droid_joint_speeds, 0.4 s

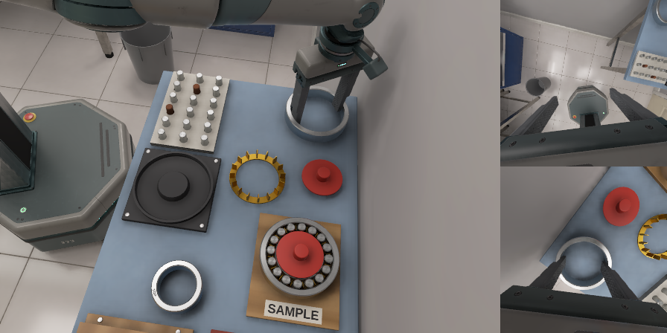R joints 94 33 -118 46 -69 73 -91, 778 -425 22, 0 0 -100, -98 -18 0, 86. L joints 109 15 -89 103 -71 91 -92, 519 -14 252, 0 0 -100, 0 -100 0, 128. Torso joints 692. Camera 511 -854 620, 15 48 -87, 97 -23 4

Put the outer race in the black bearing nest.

[0.36, 0.35, -0.15, 0.71, -0.06, -0.01, 0.29, 0.28, 0.00, 0.00, 0.00, 0.02, 0.00, 0.00, 0.01, 0.00, 0.001]
